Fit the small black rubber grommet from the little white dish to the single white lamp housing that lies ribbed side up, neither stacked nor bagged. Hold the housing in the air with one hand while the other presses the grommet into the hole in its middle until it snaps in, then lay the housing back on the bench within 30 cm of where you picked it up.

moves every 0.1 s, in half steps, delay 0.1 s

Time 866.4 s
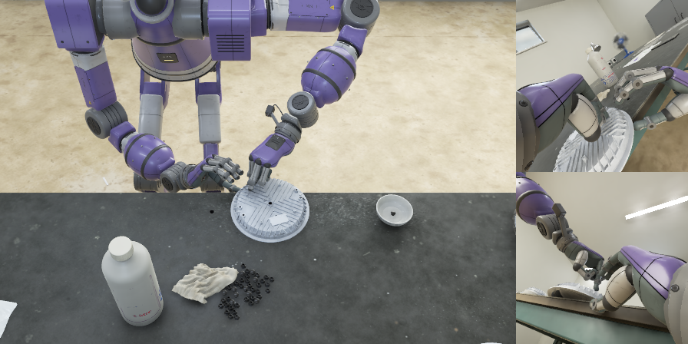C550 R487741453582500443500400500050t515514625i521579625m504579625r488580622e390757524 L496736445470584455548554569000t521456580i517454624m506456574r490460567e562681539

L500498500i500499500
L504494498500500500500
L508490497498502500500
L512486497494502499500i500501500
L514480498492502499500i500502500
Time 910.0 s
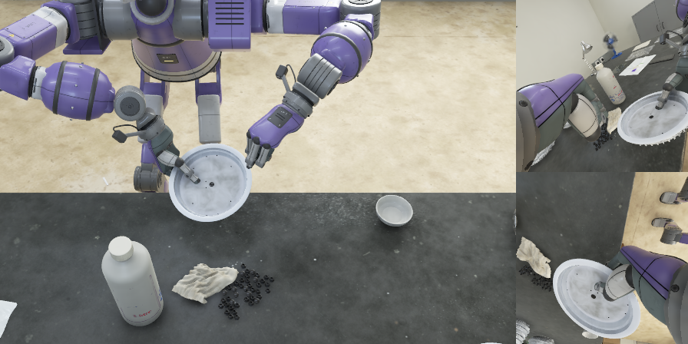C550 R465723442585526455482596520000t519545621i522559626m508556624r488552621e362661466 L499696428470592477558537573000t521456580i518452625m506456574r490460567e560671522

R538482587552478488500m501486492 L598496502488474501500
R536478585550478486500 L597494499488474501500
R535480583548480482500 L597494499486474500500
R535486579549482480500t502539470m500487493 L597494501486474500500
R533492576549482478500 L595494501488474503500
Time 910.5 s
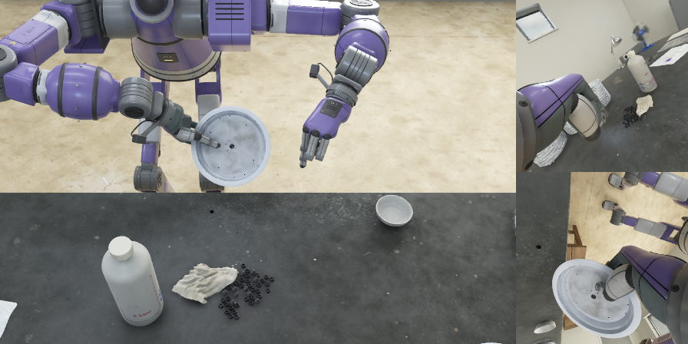C550 R476718466595529485485579559000t518546621i521559626m505556624r487553621e363669464 L526694428476588458538548579000t521456580i518452625m506456574r490460567e562683536

R532498572549484474500 L585494500488476501500
R529502564549488474500i497464479m499488494 L570494500490480501500
R526506551547492473500 L548496500492486501500
R527510545548492471500 L532500500496492500500
R524512537548496469500t501539470m500487493 L514500500
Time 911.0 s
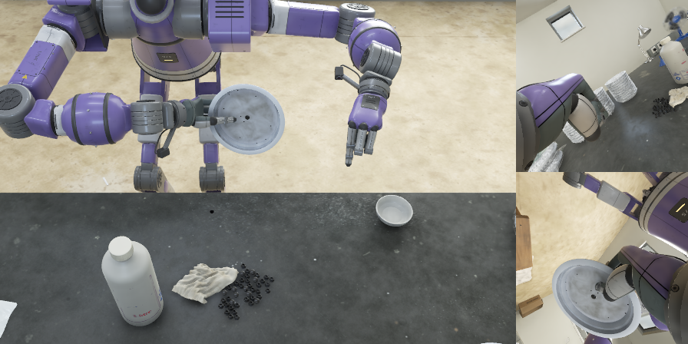C550 R484717485599509507490548587000t518546621i521559626m505556625r487553621e366697464 L547692428484582445522557579000t521456580i518452625m506456574r490460567e561690543

R521510527548498469500 L504500500500498500500
R518508516546502469500
R517508506546504471500 L500500500
R513504495546506471500
R512496487545508473500
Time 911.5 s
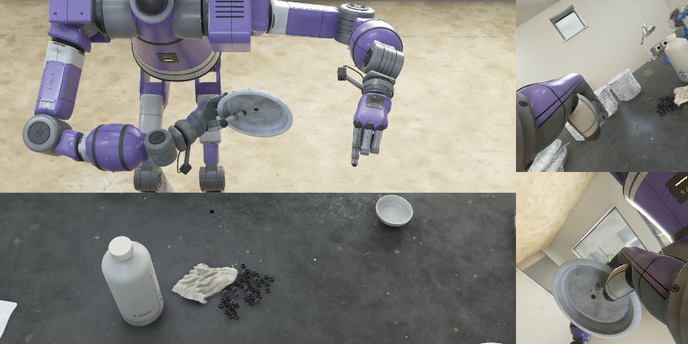C550 R490718491597478504497506600000t518546621i521559626m506556625r487553621e372728478 L549692428486582445520557579000t521456580i518452625m506456574r490460567e561690543

R509488479547510473500 L498500500
R505482470547514475500
R504482464545516477500i498464479m499488493r500497499
R503486460545516477500
R499494454547516479500e526538555
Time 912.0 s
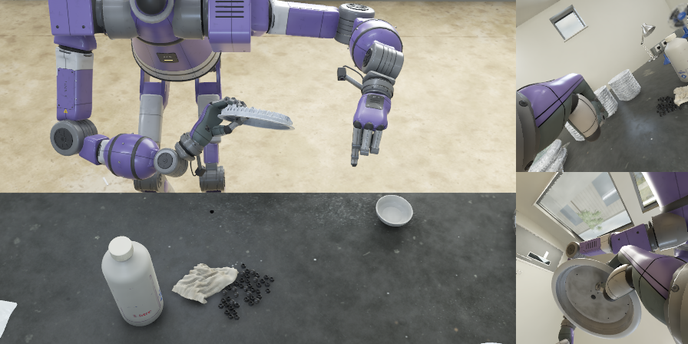C550 R491714483589459479504462592000t518546621i521559626m506556625r487553622e379745495 L549692428486582445520557579000t521456580i518452625m506456574r490460567e561690543

R496500449548518482500t501539470m500487493e526532555 Le502494502
R494510447548520484500
R494518447548520484500
R492530445548520486500
R492540447548520489500
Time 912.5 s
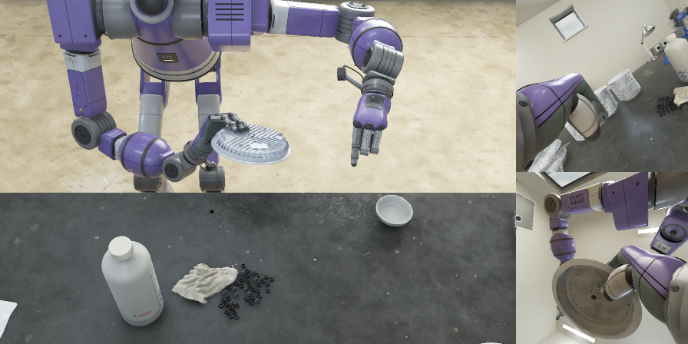C550 R490716468575462446508424565000t518546621i520559626m505556624r487553622e386754511 L549692428486582445520557580000t521456580i518452625m506456574r490460567e561689543

R491550453545518491500
R493552461541516493500
R494554469531512494500
R496552481519508496500
R499548492508504499500e506500501
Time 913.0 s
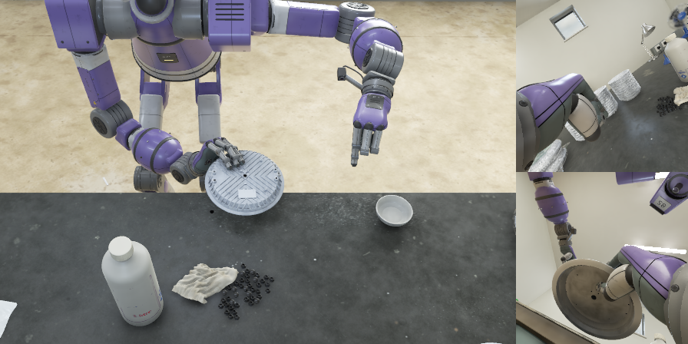C550 R487730454563482424508405529000t517546621i520559626m505556624r487553622e394757525 L549692428486582445520557579000t521456580i518452625m506456574r490460567e561689543

R500540498502502500500e495498487
R500530498t500539470m500486492e497498488
R500522500e501500494
R500514500e500500498
R500508500502500500500m502484491
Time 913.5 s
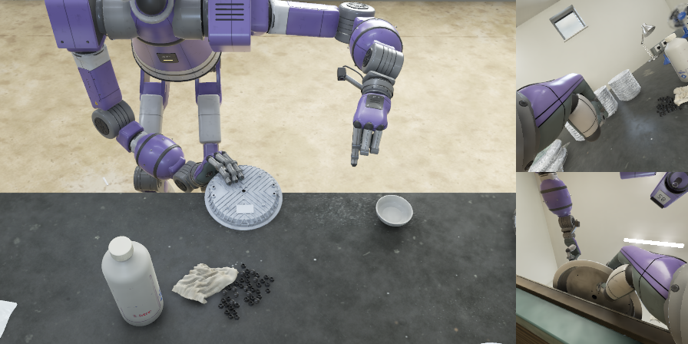C550 R487740453561485422508404525000t516546621i520559626m503556624r487553622e395757524 L549692428486582445520557579000t521456580i518452625m506456574r490460567e561689543

hold
Rm500486492
Rm496491496
Rm497490495
Rt501532480i499473486r500498499
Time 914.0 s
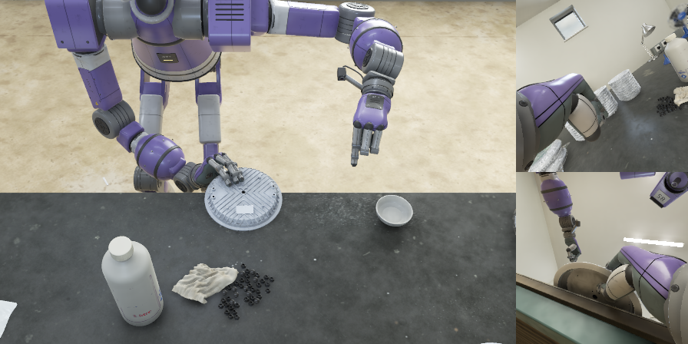C550 R487741453561485422508403525000t516545621i520558626m504556624r487553622e395757524 L549692428486582445520557579000t521456580i518452625m506456574r490460567e561689543

Rt499512495i500490497m500496499r500499500
Rt500499500i500501500m501500500r500501500
Rt499499500m500501500
Rt499499499i500502499m500502499r500502500
Rt499499499i500502499m500503499r500503500
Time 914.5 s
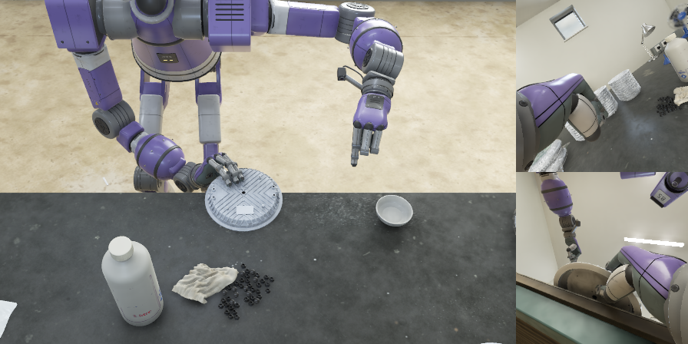C550 R487742453561485422508403525002t516541622i520560626m505557625r487554622e395757524 L549692428486582445520557579000t521456580i518452625m506456574r490460567e561689543

Rt499494500i500506500m500506500r500507500
Rt499485502i500509500m500511501r501513500
Rt499477502i500513500m499516501r501518500
Rt500482502i501511500m499513501r501515500
Rm499507500
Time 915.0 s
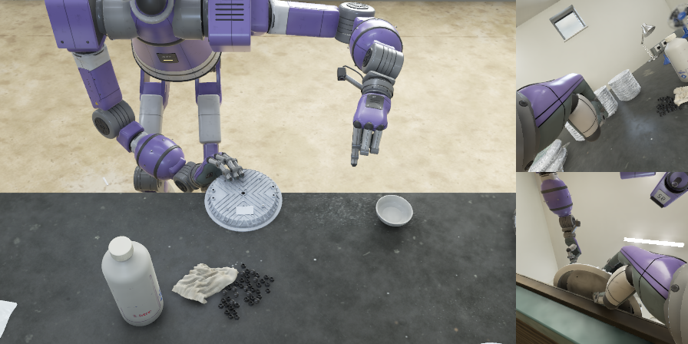C550 R487741453561485422508403525031t515526623i520572626m504572625r487571622e395757524 L549692428486582445520557579000t521456580i518452625m506456574r490460567e561689543

Rt500489502m500502500
Rt499488502
R500506496t499487501
Rt499486501
Rt499485501
Rt499484501
Rt499483501e487496476
Rt499482501e477492459
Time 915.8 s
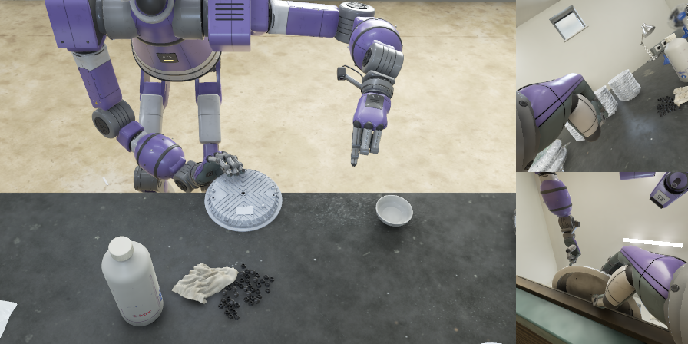C550 R487741454561485422508404525038t515523624i521576626m504576625r488577622e395757525 L549692428486582445520557579000t521456580i518452625m506456574r490460567e561689543

Rt500481501e474490451
R501508494t500480500e476488449
Rt500480500e478486447
Rt500479500e482482446
Re486480448
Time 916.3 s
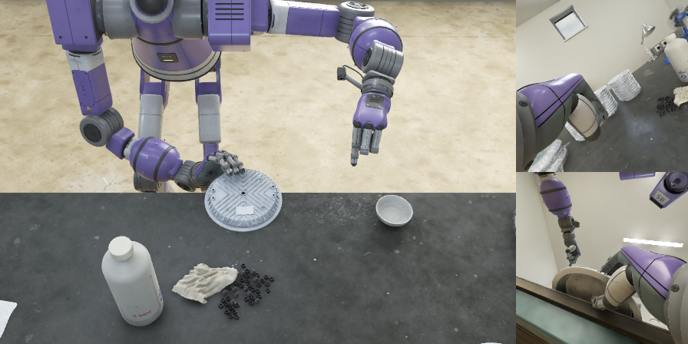C550 R487740454561485422508403525041t515521624i521576626m504576625r488577622e389754513 L549692428486582445520557579000t521456580i518452625m506456574r490460567e561689543

R499510492t499479500
Rt499478500
R501510492504500500500
R501512492508500499500t498477500
R501512492512500499500
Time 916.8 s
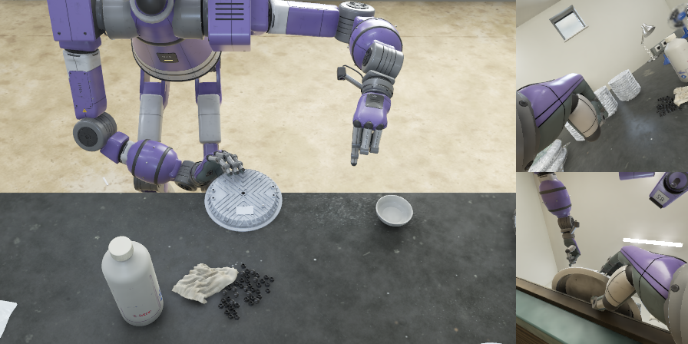C550 R487740454561485423507403524042t516520624i521576626m504576625r488577622e387752507 L549692428486582445520557579000t521456580i518452625m506456574r490460567e561689543

R499512492512500497500t498476500e500502502
R499512492512502497500e500502504
R499506492512502497500
R499504492512500497500t494494499
R502500498511500495500t499513501
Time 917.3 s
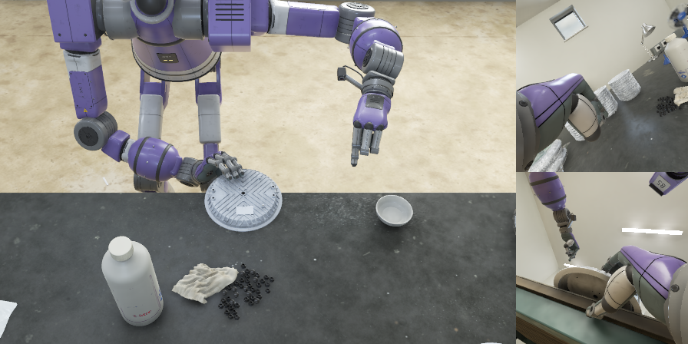C550 R487742453561492421505401513063t515499624i521576626m504576625r488577622e387753509 L549692428486582445520557579000t521456580i518452625m506456574r490460567e561689543

R500500500511500495500t501518501
R500502502510500497500t502516500
R493502509510500497500t501512499
R485498522508500497500t500509499
R469500541506500499500t500505500
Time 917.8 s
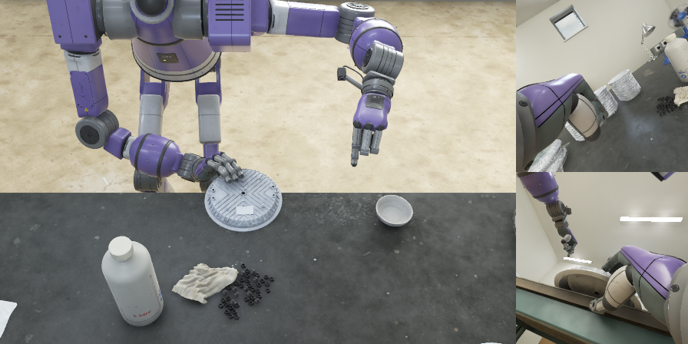C550 R487743454561498421501400503047t515515625i521576626m504576625r488577622e387754512 L549692427486582445520557579000t521456580i518452625m506456574r490460567e561689543

R457502555t500499500
R457502557504500502500e449504540
R466502552509500507500e451502543
R480504536519500512500e464502546
R491504521524500517500
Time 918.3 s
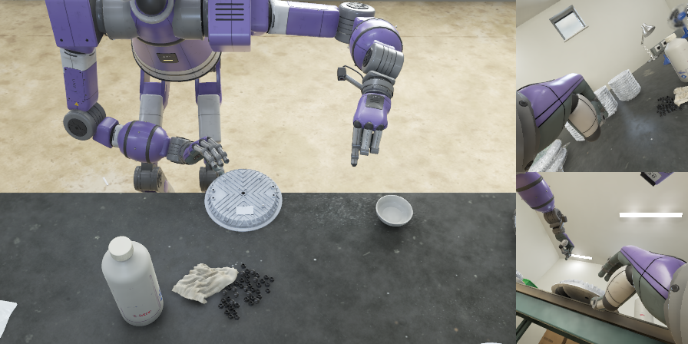C550 R477743467561505421503400496044t515518624i521576626m504576625r488577622e374756523 L549692428485582445520557579000t521456580i518452625m506456574r490460567e561689543

R500504514528500521500
R503506512529500524500
R503506512527498523500
R503506512528498521500e534498591
R501504510526500519500e529498560
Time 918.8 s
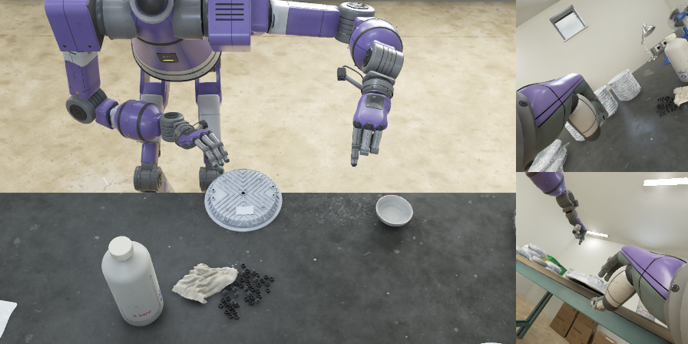C550 R476746472557537427523407471044t515517624i521576626m504576625r488577622e374757543 L549692428486582445520557579000t521456580i518452625m506456574r490460567e561689543

R501502508526500519500
R503504508520500516500
R503506506514498514500
R502504504509498507500
hold
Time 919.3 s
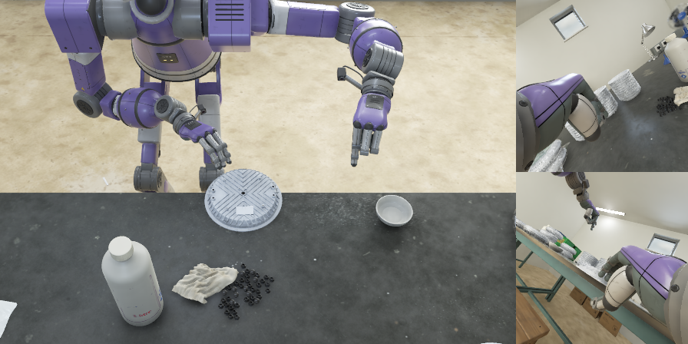C550 R476748475550560437537420453044t515517624i521576626m504576625r488577622e376757546 L549692428486582445520557579000t521456580i518452625m506456574r490460567e561689543

hold
R501500494
R503500488
R507500479
R512500469
